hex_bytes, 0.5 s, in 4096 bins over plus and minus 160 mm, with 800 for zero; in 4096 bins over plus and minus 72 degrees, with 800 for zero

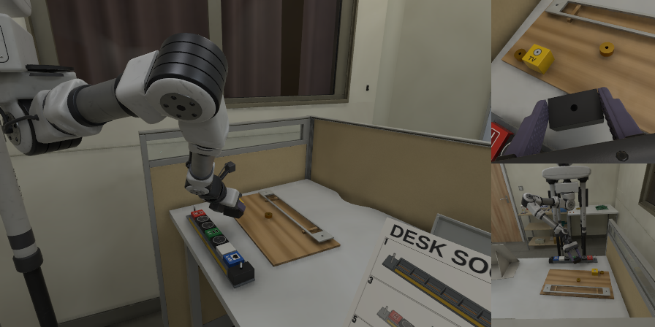R -44 384 787, 34 66 67, 89 1 -46, 57. Base. Camera 480, 0 29 96, 100 1 0

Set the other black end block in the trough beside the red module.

77445E7689B17FE68A91F800800800
